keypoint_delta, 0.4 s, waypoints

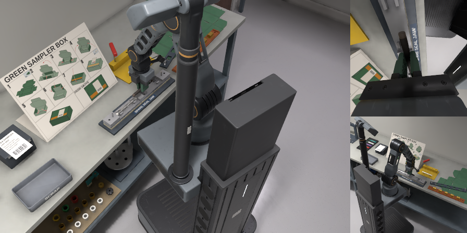R -112 1076 1040, 1 100 0, 78 -1 -63, 11. Base. Camera 1168, 2 77 63, 100 -2 0

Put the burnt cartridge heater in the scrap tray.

R426493374508499494490500508 B500500500
